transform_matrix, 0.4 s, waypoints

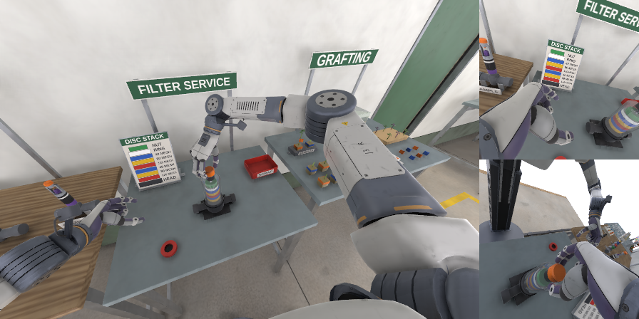R 559 -66 238, 0 -1 -100, -60 80 -1, 46, tips 15 16 124, 23 77 125, 6 77 125, -10 40 65, -22 39 58. L 509 188 190, 25 -72 -64, -94 -33 0, 50, tips 15 -2 124, 15 -92 125, 6 -43 74, -10 -40 66, -22 -39 59. Base. Camera 130 -29 649, 71 -26 -65, -34 -94 0
right matrix: -0.800 -0.600 0.005 0.559 -0.600 0.800 -0.010 -0.066 0.002 -0.011 -1.000 0.238; gripper: 0.046; thumb: 0.015 0.016 0.124; index: 0.023 0.077 0.125; middle: 0.006 0.077 0.125; ring: -0.010 0.040 0.065; little: -0.022 0.039 0.058
left matrix: 0.215 -0.943 0.254 0.509 -0.606 -0.333 -0.723 0.188 0.766 0.001 -0.643 0.190; gripper: 0.050; thumb: 0.015 -0.002 0.124; index: 0.015 -0.092 0.125; middle: 0.006 -0.043 0.074; ring: -0.010 -0.040 0.066; little: -0.022 -0.039 0.059
base: 0.000 0.000 0.000

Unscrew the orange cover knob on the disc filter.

right matrix: -0.968 0.250 0.000 0.557 0.250 0.968 -0.004 -0.065 -0.001 -0.004 -1.000 0.238; thumb: 0.016 0.017 0.124; little: -0.021 0.039 0.059
left matrix: 0.208 -0.944 0.257 0.508 -0.611 -0.331 -0.719 0.188 0.764 -0.007 -0.645 0.190; middle: 0.006 -0.043 0.075; little: -0.021 -0.039 0.059
base: 0.000 0.001 0.000
